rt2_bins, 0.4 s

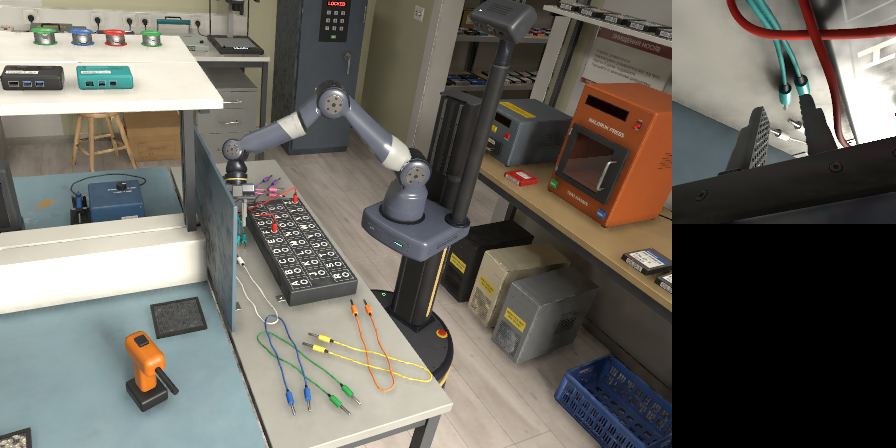R 585 -246 52, 30 46 -83, -85 53 -1, 30. Base. Camera 1418 873 924, -65 -56 -52, -70 70 12

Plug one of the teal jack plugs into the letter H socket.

0 148 155 121 140 121 100 213 128 128 128
